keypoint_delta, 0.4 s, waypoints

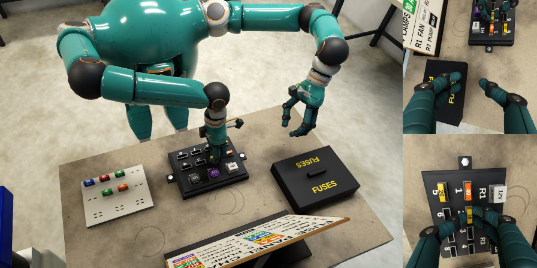R 53 754 502, 4 99 -10, 34 -11 -94, 8, tips 0 -13 144, 12 11 147, -12 12 147. L 274 665 543, -29 90 -33, -39 21 90, 32, tips 0 25 146, 12 -24 147, -12 -24 147. Base. Camera 814, 1 79 61, 100 -1 0

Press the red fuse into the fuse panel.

R479477496496502509502500491t500496500i500505500m500505500 L500500500497501504501499496t500500500i500500500m500500500 B500500500
